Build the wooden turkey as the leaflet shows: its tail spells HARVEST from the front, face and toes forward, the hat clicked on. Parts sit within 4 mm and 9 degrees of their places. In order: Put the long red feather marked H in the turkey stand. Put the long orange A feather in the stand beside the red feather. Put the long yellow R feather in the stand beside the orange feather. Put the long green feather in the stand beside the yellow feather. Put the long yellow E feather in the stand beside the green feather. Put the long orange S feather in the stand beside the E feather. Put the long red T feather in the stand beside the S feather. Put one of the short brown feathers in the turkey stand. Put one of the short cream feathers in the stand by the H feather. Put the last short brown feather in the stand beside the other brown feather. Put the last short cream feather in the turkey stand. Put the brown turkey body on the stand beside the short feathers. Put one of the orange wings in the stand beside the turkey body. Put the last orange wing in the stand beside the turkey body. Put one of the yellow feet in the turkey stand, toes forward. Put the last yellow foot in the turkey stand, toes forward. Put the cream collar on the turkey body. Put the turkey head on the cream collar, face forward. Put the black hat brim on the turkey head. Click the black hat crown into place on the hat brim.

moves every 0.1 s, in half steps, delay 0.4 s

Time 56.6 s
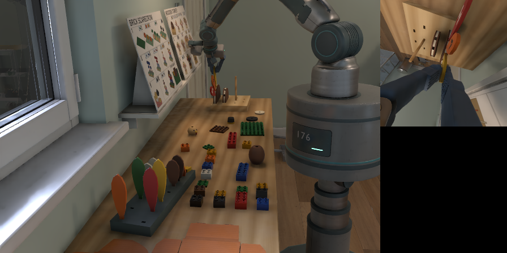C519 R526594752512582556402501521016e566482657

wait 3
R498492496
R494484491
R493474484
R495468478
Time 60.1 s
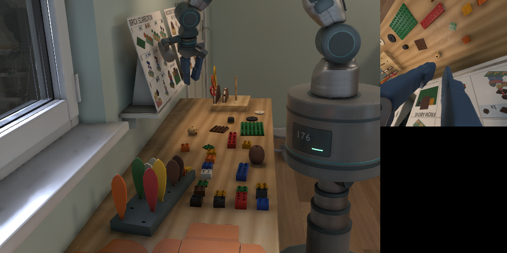C519 R493580624496595530418514444019e566455599

R470504388490470501500
R471504386490470501500
R471504386490470501500
R471504386489470503500
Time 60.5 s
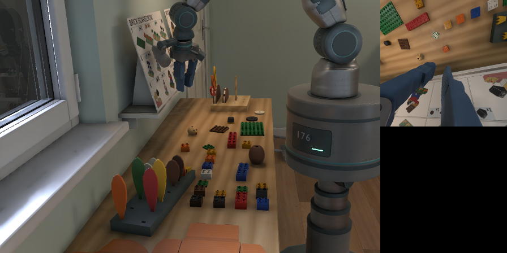C519 R487581601492597522432511427019e564456591

R471506386491470504500
R471506386491470504500
R469506387493474503500
R469508390493482503500
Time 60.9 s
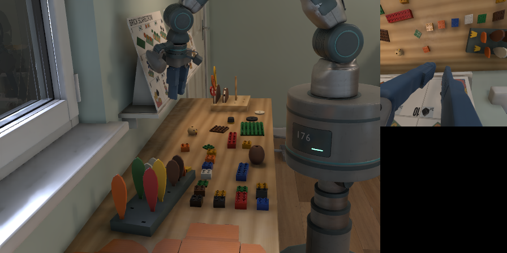C519 R480582578488598514449506414019e561458583

R470510388496490502500
R472512389496494502500
R472514389
R472516393
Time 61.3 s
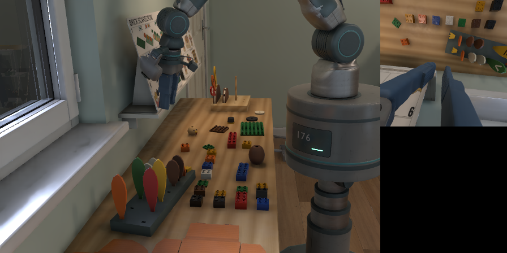C519 R474584554484598508465502406019e557463574

R471520395
R473524399
R476528410
R478530425
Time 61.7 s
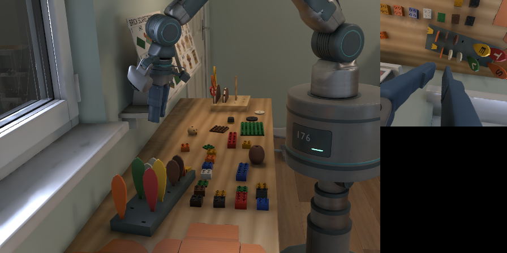C519 R468587532483598507467501406019e551472562

R481530446
R487530464
R492524483
R497516493
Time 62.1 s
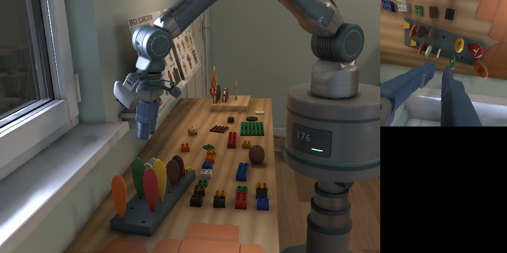C519 R462593513483598507467501406019e545485551

R498506499
hold
R502498501
hold
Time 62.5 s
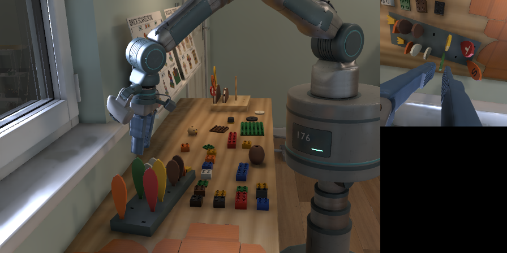C519 R460599507483598507467501406019e543491548

hold
hold
R503496502
hold
R503496502
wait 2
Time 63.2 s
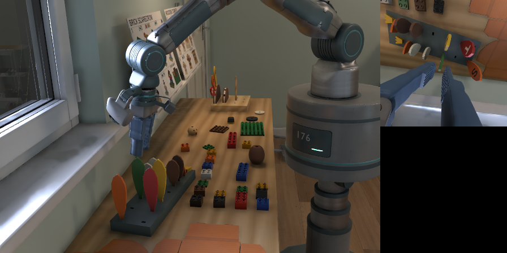C519 R459600507483598506467500405019e543491548

R502504501
R502514501
R499528502
R495538504
R496542507
R498536508500500500500
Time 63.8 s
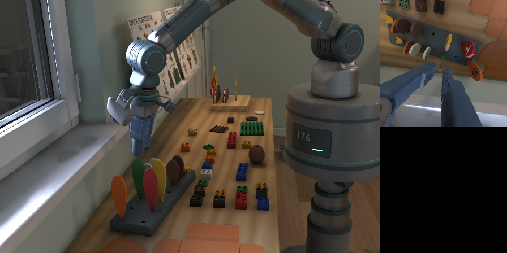C519 R459600508483598506467500405019e542492548

R500524507
R501512506
R502504504
hold
